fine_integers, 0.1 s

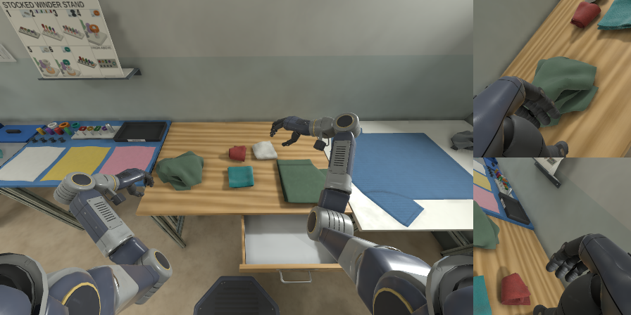R 617 -176 421, 25 35 -90, 52 73 43, 45, tips 15 17 124, 21 77 125, 4 76 125, -12 78 122, -28 79 109. L 458 360 297, 8 -3 -100, -90 42 -9, 30, tips 14 -25 124, 21 -69 125, 4 -69 125, -13 -70 122, -28 -72 109. Base. Head 0 49. Camera 109 -8 886, 66 0 -75, 0 -100 -1
61687,-17618,42135,8969,28020,6370,4482,1477,1670,12434,2115,7667,12544,360,7637,12528,-1214,7761,12169,-2764,7905,10897,45834,35981,29740,-16554,26049,-1133,2956,1448,-2453,12390,2108,-6924,12528,362,-6895,12488,-1265,-7002,12170,-2789,-7201,10937,0,0,0,13,8517

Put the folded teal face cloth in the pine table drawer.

61955,-16910,42079,8946,28061,6269,4507,1485,1656,12435,2110,7669,12539,363,7642,12524,-1211,7715,12165,-2757,7859,10884,46075,36579,29425,-16611,26069,-1196,2977,1459,-2432,12392,2105,-6928,12526,365,-6900,12485,-1263,-7007,12167,-2790,-7217,10938,3,26,9,6,8517
